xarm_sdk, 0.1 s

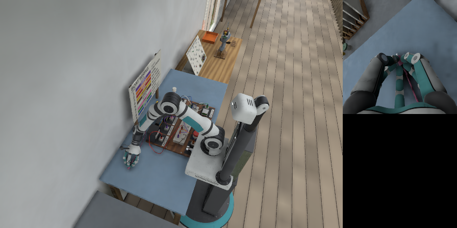R 555 239 822, -2 72 -70, 2 -70 -72, 16, tips 0 -16 147, 16 -5 147, 10 12 147, -10 13 147, -16 -5 147. Base. Camera 70 810 2196, 21 -62 -76, -93 -37 4
arm.set_servo_cartesian([554.5, 238.7, 822.0, -134.2, 0.1, 1.9])
arm.set_gripper_position(85)
arm.move_thumb(0.0, -15.6, 146.9)
arm.move_index(15.6, -5.1, 146.9)
arm.move_middle(10.2, 12.4, 146.7)
arm.move_ring(-10.3, 12.5, 146.7)
arm.move_little(-15.8, -5.5, 146.8)
base.move(0.0, 0.0, 0.0)

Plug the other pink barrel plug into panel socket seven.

arm.set_servo_cartesian([554.7, 238.3, 820.7, -134.2, 0.0, 1.9])
arm.set_gripper_position(75)
arm.move_thumb(0.0, -10.6, 146.9)
arm.move_index(10.6, -3.2, 146.9)
arm.move_middle(10.2, 14.4, 146.7)
arm.move_ring(-11.3, 14.5, 146.7)
arm.move_little(-10.8, -3.4, 146.8)
base.move(-0.1, 0.1, 0.0)
